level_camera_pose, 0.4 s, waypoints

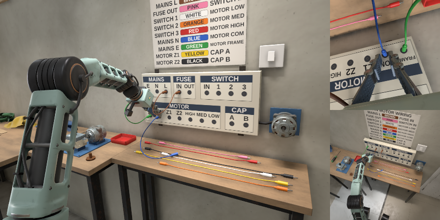R -57 249 975, 38 64 67, -87 1 49, 21. Base. Camera 412, -1 23 97, 100 6 0
R486562494538564567413501549021 B500500500

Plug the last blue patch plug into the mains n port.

R480558480547564561421500561017
